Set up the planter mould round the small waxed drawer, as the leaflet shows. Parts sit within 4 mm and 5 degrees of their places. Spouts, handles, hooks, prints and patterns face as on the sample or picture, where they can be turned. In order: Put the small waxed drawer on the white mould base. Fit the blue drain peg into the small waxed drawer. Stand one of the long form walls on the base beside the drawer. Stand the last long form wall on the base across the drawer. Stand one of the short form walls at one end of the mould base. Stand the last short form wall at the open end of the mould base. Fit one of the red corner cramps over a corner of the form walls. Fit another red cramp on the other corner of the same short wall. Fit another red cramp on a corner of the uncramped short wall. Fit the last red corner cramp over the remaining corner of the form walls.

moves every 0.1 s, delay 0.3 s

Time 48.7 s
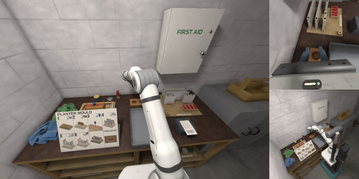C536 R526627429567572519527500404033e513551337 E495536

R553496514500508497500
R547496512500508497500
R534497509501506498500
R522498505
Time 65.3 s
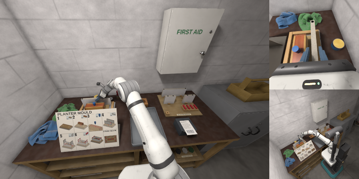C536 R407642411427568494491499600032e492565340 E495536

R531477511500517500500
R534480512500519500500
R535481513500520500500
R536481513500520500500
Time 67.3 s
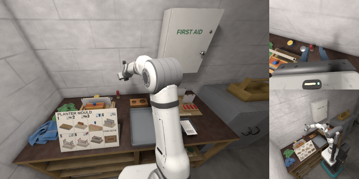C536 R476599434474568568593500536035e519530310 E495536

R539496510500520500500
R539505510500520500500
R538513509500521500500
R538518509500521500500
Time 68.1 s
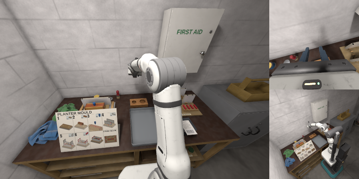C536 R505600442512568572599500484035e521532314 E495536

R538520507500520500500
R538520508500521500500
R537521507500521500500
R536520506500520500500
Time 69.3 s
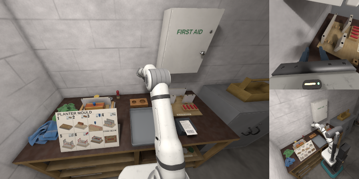C536 R551624450562568539554499416035e525554342 E495536

R534520505500519499500
R532519505500519500500
R528517504500517500500
R522512503500512500500
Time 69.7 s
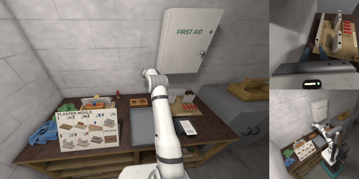C536 R565633452570568521529500404035e529569353 E495536

R513507502500507499500
R506502500
R502500500
R501499500500500500500
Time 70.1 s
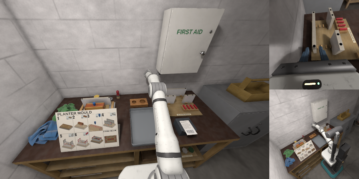C536 R576639454573568505507499400035e533583359 E495536

R500500500
hold
hold
hold
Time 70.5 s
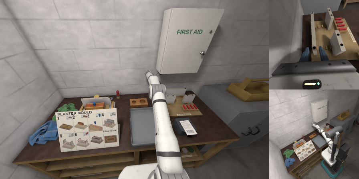C536 R576639454573568504506499400035e533584360 E495536

R501504500
R503510500
R506520500
R509526500
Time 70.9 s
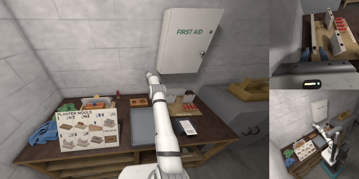C536 R576640454573568504506499400035e533585360 E495536

R514527500
R519522500
R526513501
R532506502
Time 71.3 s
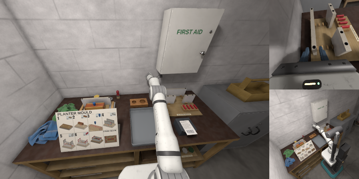C536 R581650454573568504506499400035e535588361 E495536

R535502502
R536500502
R535500502
R535500502
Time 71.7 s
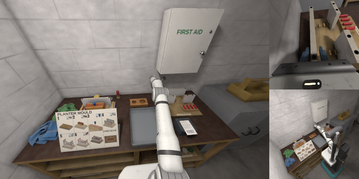C536 R592653455573568504506499400035e541593362 E495536

R531500502
R527501501
R519501501
R512501501
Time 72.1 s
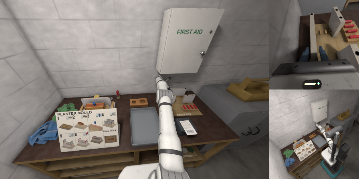C536 R606653456573568504506499400035e548598363 E495536

hold
hold
hold
R500499499500500500465
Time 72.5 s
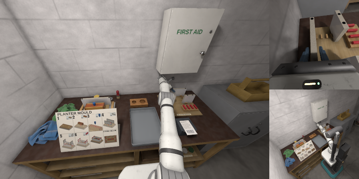C536 R611653456573568504506499400035e551602363 E495536

hold
hold
R500500500
hold
hold
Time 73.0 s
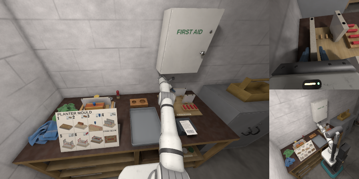C536 R611653456573568504506499400027e551602363 E495536

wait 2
R500499500
R500497500
R497494500
R492491499
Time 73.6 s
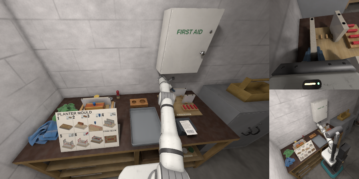C536 R611653456573568504506499400019e551602363 E495536

R485491498
R478493498
R472495499
R469497499
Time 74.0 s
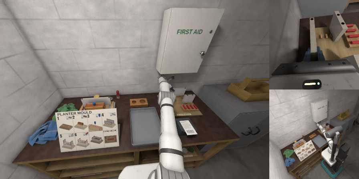C536 R608651456573568504506499400019e550599362 E495536

R469498498
R469498497
R469494497
R470491497
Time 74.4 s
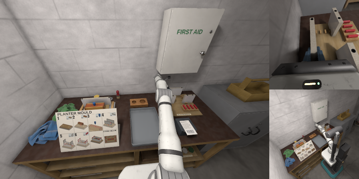C536 R597651455573568504506499400019e543593362 E495536

R471486497500498500500
R471483495500495500500
R469480492500491500500
R467481488500487501500
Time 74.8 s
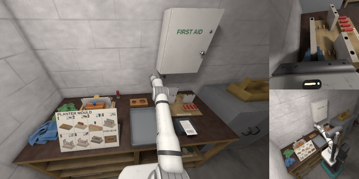C536 R585648454573568505507499400019e537588361 E495536

R465483486500483501500
R463484484500481501500
R462485483500481501500
R462485484499481501500
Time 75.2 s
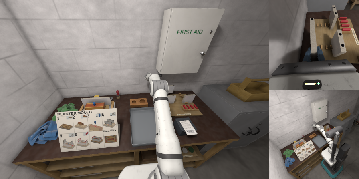C536 R570640449570569520528499404019e531569353 E495536

R462485484499481501500
R462485484499481501500
R461485483500481501500
R462485483499481501500
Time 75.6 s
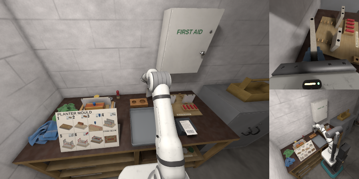C536 R554635443561570538553499415019e526553340 E495536

R461485483499480501500
R461485483499480501500
R461485483499481501500
R462485483499481500500
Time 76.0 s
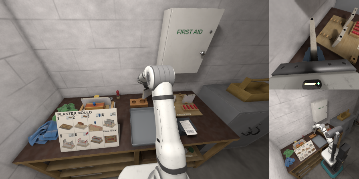C536 R540630437549571550572499431019e523541328 E495536

R461486483499481500500
R461486483499481501500
R460485482498481501500
R461485482498480501500
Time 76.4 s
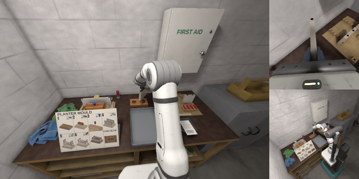C536 R522624429531572562590499456019e522534317 E495536

R460485482498480500500
R461486482499480500500
R460486481499481500500
R461486480499481500500
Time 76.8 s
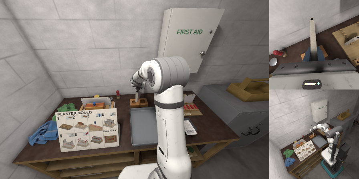C536 R508620423515574565598499479019e521529308 E495536

R460486481499480500500
R460488481499480500500
R460489481500480501500
R460489480500480501500
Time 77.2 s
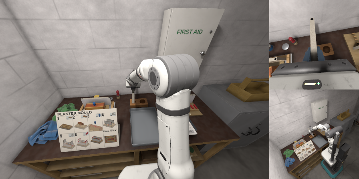C536 R492614415497575566600499507019e521526300 E495536

R461488480500480500500
R460489479500480500500
R460490479500480500500
R460491479500480501500
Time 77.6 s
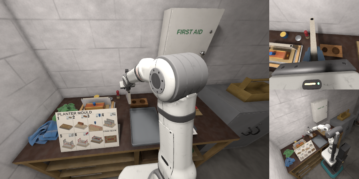C536 R476610407479576562594499534019e521524295 E495536

R461494480500480501500
R462498481501480501500
R463503481501480501500
R464506482501480501500
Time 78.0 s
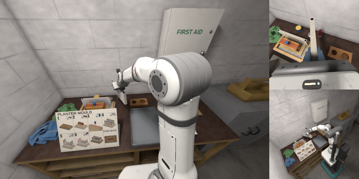C536 R461607399462576553581499558019e520523292 E495536

R465508482501480502500
R465509482501480502500
R465510482501481502500
R465509482501481502500
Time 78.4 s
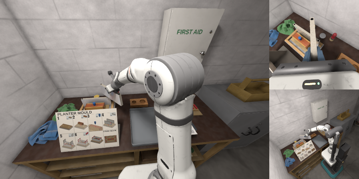C536 R446610391448575542562499579019e517524294 E495536

R466510481500480502500
R467510482500480502500
R468514483500480501500
R468520487501481501500
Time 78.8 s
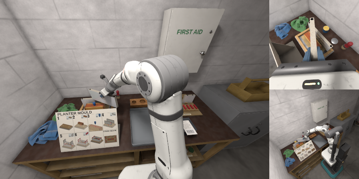C536 R430615383436573524535499594019e512527299 E495536

R471530491500482501500
R473539496500484502500
R476543500500485501500
R480541501500487501500
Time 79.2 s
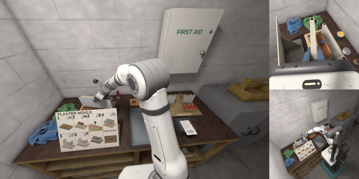C536 R419623379431572509512499599019e504532308 E495536

R486531501500490500500
R491519500500494500500
R496507500
R499502500
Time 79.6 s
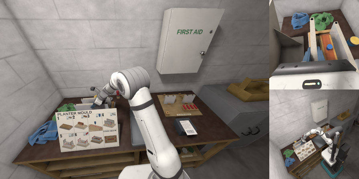C536 R410640379430572495492500600019e495543319 E495536

R501499500500500501500
R501499500
hold
hold
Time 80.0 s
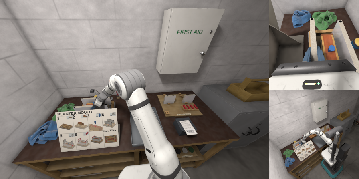C536 R410641379430572494491499600019e494545321 E495536

hold
R500499500
R499501500
R499502500
R500503499
R500502499
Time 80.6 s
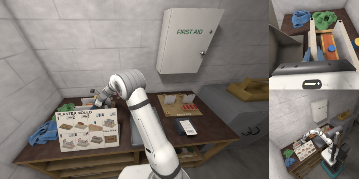C536 R409642379430571494491500600019e494545321 E495536

R500503500
R500504500
R501504500
R501504500
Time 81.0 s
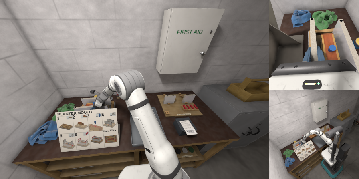C536 R409644379430571494491499600019e493546322 E495536

R500503500
R499503500
R498501499
R498501499500500501500
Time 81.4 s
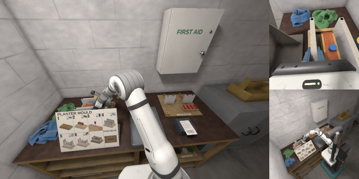C536 R409646379430571494491499600019e493547323 E495536

R499502499500500502500
R500504500500500503500
R501504500500500503500
R501504500500500503500
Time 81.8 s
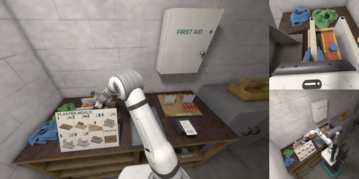C536 R409647379430571494491499600019e492547323 E495536

R501503499
R501503499
R501501500499500501500
hold
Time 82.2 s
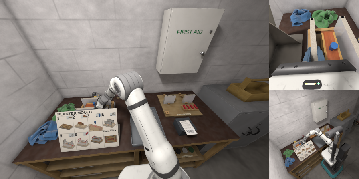C536 R409649379428569494491499600019e492548324 E495536

hold
hold
R500500500501500500513
hold
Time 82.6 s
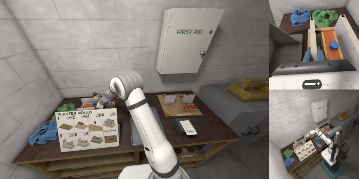C536 R410649379427568493491500600019e492549325 E495536

hold
hold
hold
hold
R500494499
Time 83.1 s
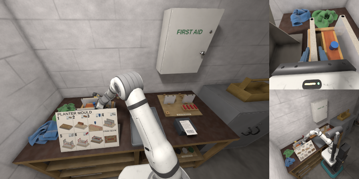C536 R410649379427568494491499600032e492549325 E495536

R500487499
R502477500
R506470502500500499503
R516471505500500496500
R528477507500500493500
